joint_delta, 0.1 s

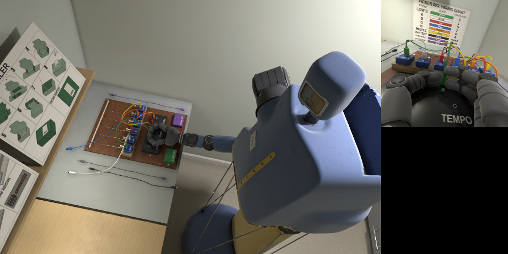R joints -33 0 15 109 1 5 90, 527 -453 61, 96 -26 -13, -25 -96 14, 4, tips 0 -16 159, 15 9 160, -15 12 159. Torso joints 934. Base. Camera 511 478 1557, -13 -54 -83, -99 5 12

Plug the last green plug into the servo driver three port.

R501504500494496505502496t500511493i500491495m500491496 B500500500
